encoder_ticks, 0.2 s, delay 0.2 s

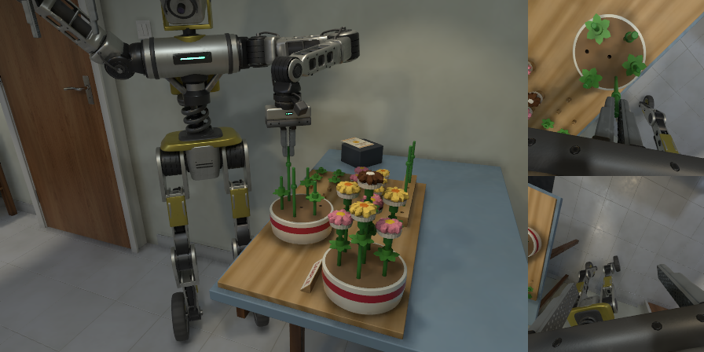R joints -25 141 52 81 -46 107 -148, 401 -268 552, 0 0 -100, 0 -100 0, 110. L joints 97 49 -100 104 -87 84 48, 442 216 232, 0 0 -100, -10 -99 0, 7. Torso joints 475. Base. Camera 1354 -16 572, -90 16 -40, 19 98 -4
1762,3650,2639,2967,1524,3270,360,110,3148,2611,910,3231,1059,3006,2595,7,475,0,0,2048

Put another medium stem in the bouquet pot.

1762,3650,2639,2967,1524,3270,360,110,3114,2608,897,3227,1029,2973,2597,4,475,0,0,2048
